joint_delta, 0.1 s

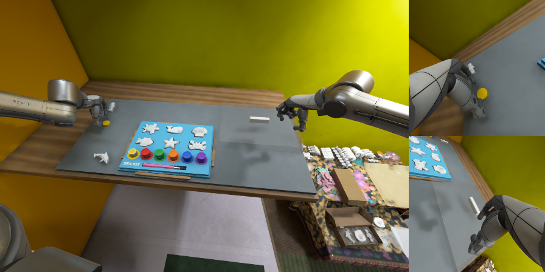R joints 69 55 -70 100 76 -47 13, 697 -139 109, 2 2 -100, 65 76 2, 27, tips 15 20 122, 17 81 123, 7 47 80, -11 43 71. L joints 75 90 -117 97 39 -23 88, 603 605 42, 2 0 -100, -94 -34 -2, 28, tips 15 -20 122, 17 -81 124, 6 -47 80, -11 -43 71. Torso joints 670. Base. Head 15 46. Camera 115 23 573, 68 18 -71, 26 -96 0

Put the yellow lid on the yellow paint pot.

R500499500499501500499501t500500500m500500499r500500500 L490497505497487501511501t500500500i500501500m500500500r500500500
